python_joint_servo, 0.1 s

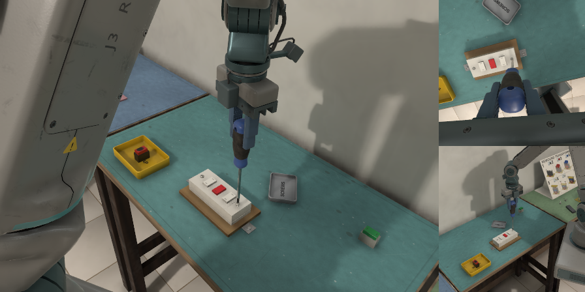R joints 48 25 44 118 -24 46 -132, 479 -85 224, 0 0 -100, -61 -79 0, 31. Torso joints 600. Base. Camera -13 -214 589, 75 26 -61, 34 -94 2
arm.servo_j([0.829, 0.432, 0.761, 2.056, -0.417, 0.803, -2.303])
arm.gripper.move(0.031)
torso.move(0.600)
base.move(0.000, 0.000, 0.000)

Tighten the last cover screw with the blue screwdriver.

arm.servo_j([0.817, 0.445, 0.750, 2.062, -0.431, 0.787, -2.289])
arm.gripper.move(0.022)
